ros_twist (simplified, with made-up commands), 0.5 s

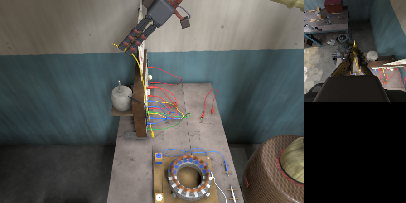R 741 -80 649, 67 10 -74, 9 -99 -5, 9. Base. Camera 596 461 984, 10 -68 -73, -99 -11 -3

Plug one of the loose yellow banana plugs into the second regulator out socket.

twist: {linear: {x: -0.003, y: 0.001, z: 0.000}, angular: {x: 0.00, y: 0.00, z: 0.00}}
gripper: {position: 0.000}
cmd_vel: {linear: {x: 0.000, y: 0.000}, angular: {z: 0.000}}
